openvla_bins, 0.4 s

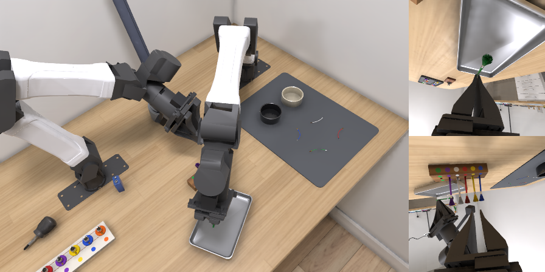R -10 8 804, 79 61 7, 50 -71 50, 14. L 24 195 733, -9 93 35, 96 18 -23, 2. Camera 761, -8 -60 -80

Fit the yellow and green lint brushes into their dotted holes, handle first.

128 128 128 128 128 128 46 127 124 123 128 128 128 0
